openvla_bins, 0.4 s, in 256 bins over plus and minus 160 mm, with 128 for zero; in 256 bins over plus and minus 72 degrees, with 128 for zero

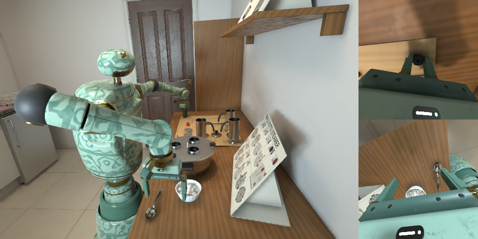R -44 238 618, 6 94 34, -98 0 20, 110. L 52 -29 1712, 6 94 33, 42 -32 85, 26. Base. Camera 1388, -6 -94 -33

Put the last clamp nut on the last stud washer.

128 128 128 128 128 128 255 129 116 114 128 126 128 0 128 128 128
